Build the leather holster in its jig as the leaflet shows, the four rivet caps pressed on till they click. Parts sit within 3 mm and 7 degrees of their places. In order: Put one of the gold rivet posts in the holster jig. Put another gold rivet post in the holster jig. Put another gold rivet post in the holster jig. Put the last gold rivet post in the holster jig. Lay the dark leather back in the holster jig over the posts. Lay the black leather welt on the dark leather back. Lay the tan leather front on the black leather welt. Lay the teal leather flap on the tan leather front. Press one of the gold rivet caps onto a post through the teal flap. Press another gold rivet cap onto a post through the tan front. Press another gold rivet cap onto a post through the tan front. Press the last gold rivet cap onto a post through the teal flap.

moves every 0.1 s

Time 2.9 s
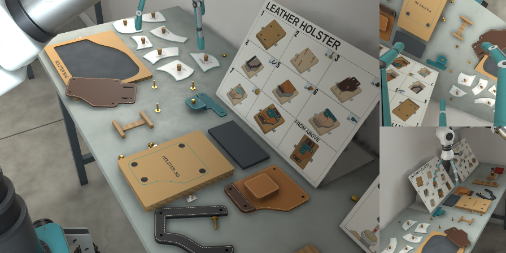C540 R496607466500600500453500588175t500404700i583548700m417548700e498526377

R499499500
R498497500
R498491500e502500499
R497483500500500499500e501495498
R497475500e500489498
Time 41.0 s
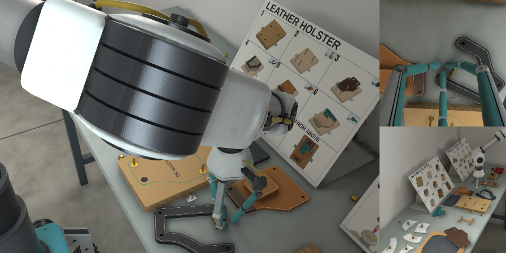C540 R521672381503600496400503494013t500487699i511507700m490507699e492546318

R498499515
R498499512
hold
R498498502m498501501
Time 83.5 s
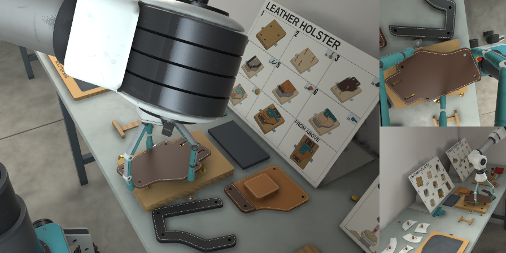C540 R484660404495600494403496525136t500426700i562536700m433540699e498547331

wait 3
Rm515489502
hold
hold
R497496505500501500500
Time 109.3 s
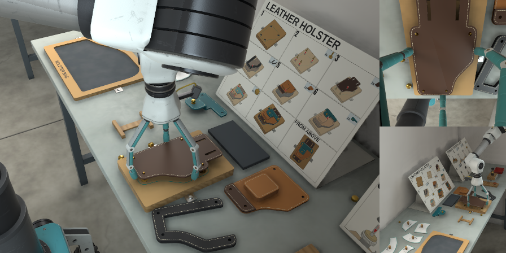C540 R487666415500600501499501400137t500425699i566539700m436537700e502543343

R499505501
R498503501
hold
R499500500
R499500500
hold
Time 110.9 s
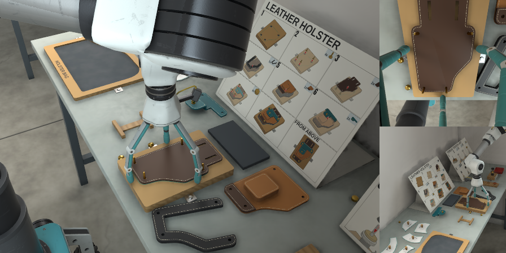C540 R487668415500600501499501400157t500415699i573543700m426543700e502544344

Rm494503499
Rm501499500
hold
Rm503498500
Rm502499500
Rm502499500
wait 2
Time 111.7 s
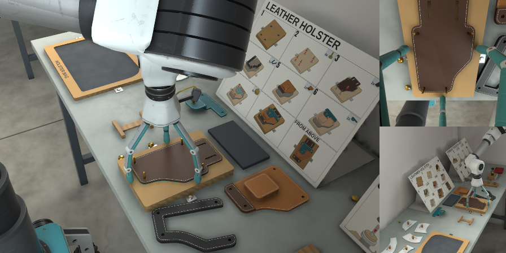C540 R487668415500600501499501400157t500415699i573543700m427542699e502544343

R499494500m499500500
R499488499500501500500
R502484492500503500500m500500501
R505485481500505500500t500499500i501500500m500501500
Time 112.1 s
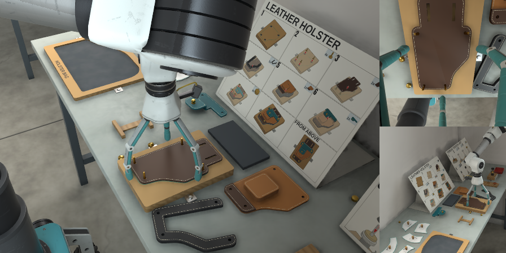C540 R488664414500600501497501400157t500415699i573543700m426542700e502543342

R512488466500507500500
R516492454500509500500
R520495445500511501500e474501438
R521498441499512501500e470504438
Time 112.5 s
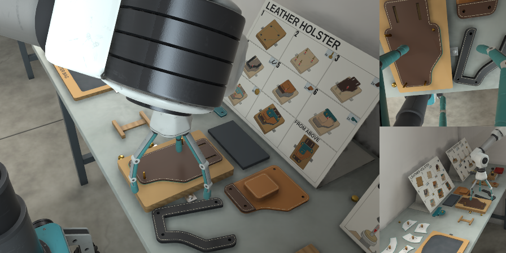C540 R494662398500600501486501401159t500414699i574543700m426543699e496541326

R520499443499512500500e469503444
R518500448499511500500e472499455
R514501458499509500500
R511502469499506500500
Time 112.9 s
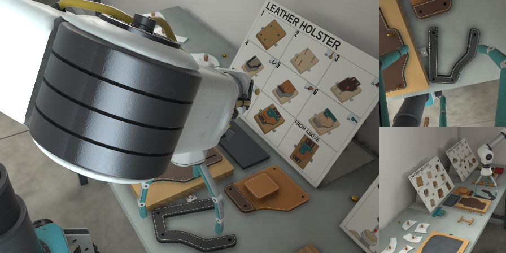C540 R500662381500600500474500403159t500414699i574543700m426543699e487541309

R507503481500504500500
R504503489500503499500
hold
R499500498
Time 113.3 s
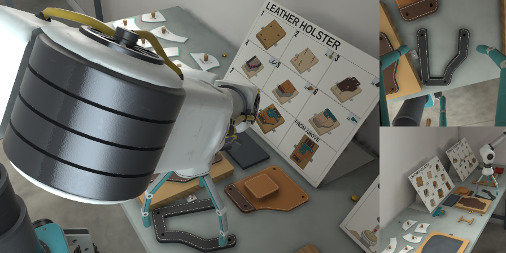C540 R502664377500600501471501404159t500414699i574543700m426543699e484541305

hold
hold
R499505500
R499512500499500500500
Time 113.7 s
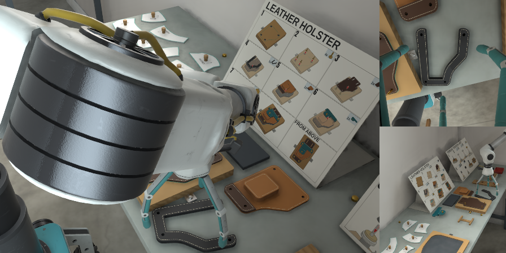C540 R502665377500600500471500404159t500414699i574543700m426543699e484542305

R499519500
R498522500
R498519500
R498513500
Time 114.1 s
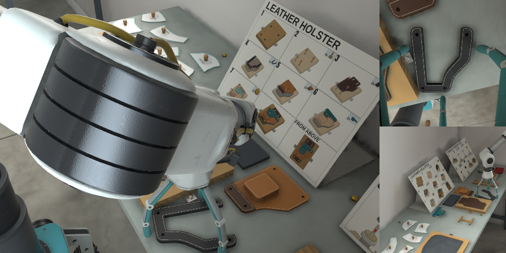C540 R501672376500600499471499404159t500414699i574543700m426543699e486544308

R499507501
hold
hold
Rt500504500i498499500m503498500
Rt500506500i496497500m505497500
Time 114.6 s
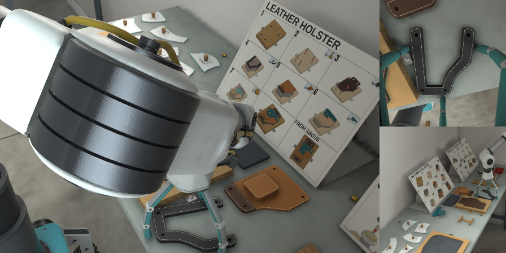C540 R502673377500600500471500404157t500416699i574543699m427543699e487545309

Rt500506500
Rt500506500i495497500m505496500
Rt500506500i495497500m506496500
Rt500506500i495497500
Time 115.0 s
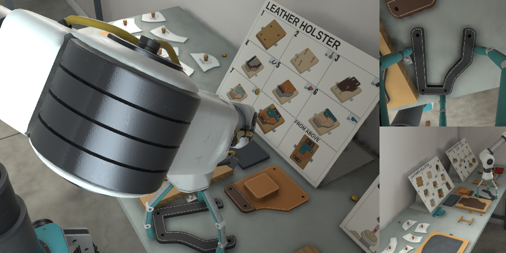C540 R502673377500600500471500404144t500423699i569540699m432539699e487545309

Rt500506501i495497501m506496501
Rt500504501
Rt500508501i490494502m511493502
Rt500512501i484491502m516490502
hold
R499498500m516491502
R499495500
R499491500i485490502m515492502
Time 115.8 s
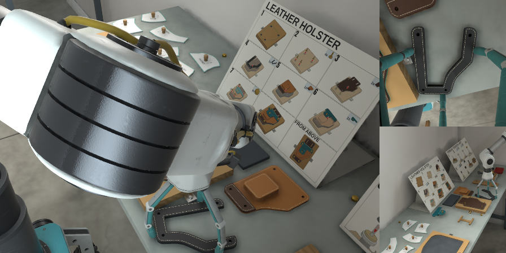C540 R502673376500600500471500404139t500426699i567539699m435538699e486545309

R498487500
R498484501
R499482501
R499485501
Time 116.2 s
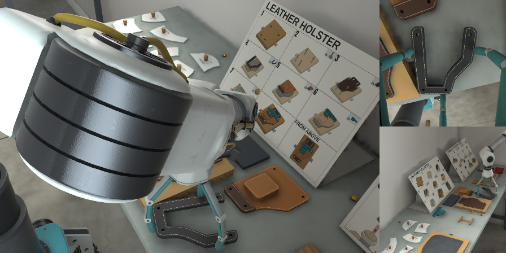C540 R502668377500600500471500404139t500426699i567539699m435538699e485543307

R499489500
R498493500
hold
hold
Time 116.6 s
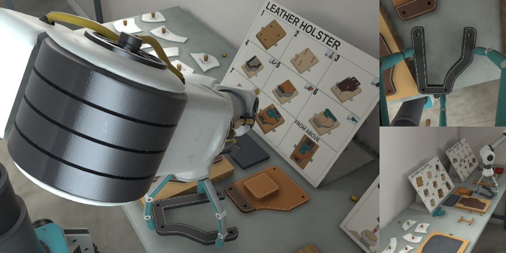C540 R502666376500600500471500404139t500426699i567539699m435538699e484543305

hold
R499493502500499500500
R498487505500497500500
R494480516500495500500
R489476529500492500500
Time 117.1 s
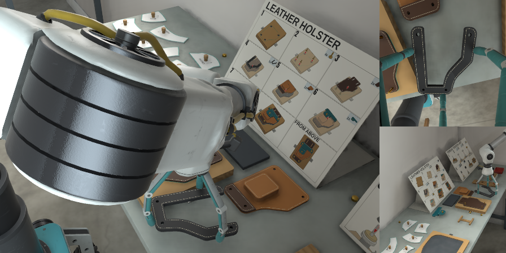C540 R501662378500600500473500404139t500426699i567539699m435538699e484542305

R483478544500490500500
R480484554500489500500
R477492560500488500500e530500550
R477497561500488501500
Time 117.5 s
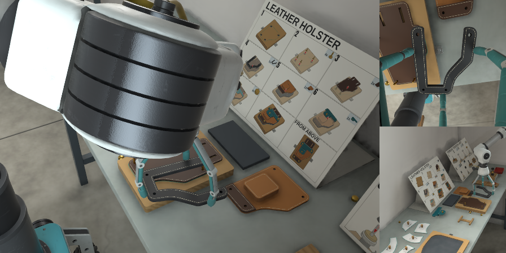C540 R495657394500600500485500401139t500426699i567539699m435538699e492541317

R479500555500489501500
R482501547500491500500
R485503535500493500500
R490503525501495500500
